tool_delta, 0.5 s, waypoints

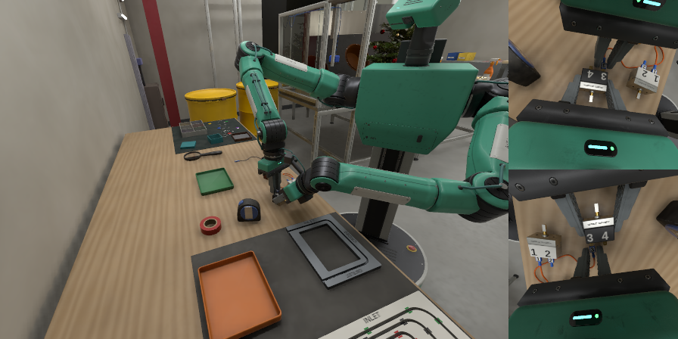R 54 451 670, 3 100 -4, -72 -1 -69, 13. L 75 456 625, -46 72 53, 75 0 66, 44. Camera 479, -2 48 87, 100 4 0

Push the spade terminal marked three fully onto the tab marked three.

R489499502500498504500 L500500500500500500487
